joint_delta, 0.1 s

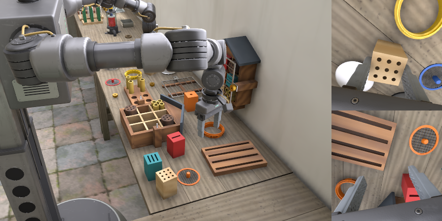R joints 97 20 -116 83 -67 9 34, 581 -197 947, 0 0 -100, -87 -49 0, 74. L joints 89 55 -123 61 -59 15 -46, 520 599 877, 0 0 -100, -55 84 0, 51. Torso joints 801. Base. Camera 231 -1013 1585, 19 82 -54, 97 -23 0

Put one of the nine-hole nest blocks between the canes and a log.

L504501500501496500499490 B500500500
